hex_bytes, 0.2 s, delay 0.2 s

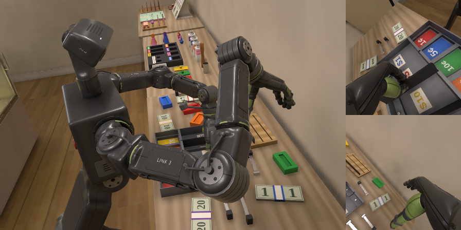R 204 465 724, 0 100 0, 93 0 37, 96, tips 15 -12 123, 21 106 124, 4 106 125, -13 107 122, -28 104 102. L 52 776 963, -5 96 29, -8 -29 95, 0, tips 15 -41 123, 23 -54 125, 7 -53 125, -10 -43 56, -22 -42 51. Base. Camera 847, -7 53 84, 99 12 0

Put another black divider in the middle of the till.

7FC80080180080080000080080080080080080080080080080080080080080080080183781B9BF8037F3FFF8008008008008008008018097F4800800800800800800800800800
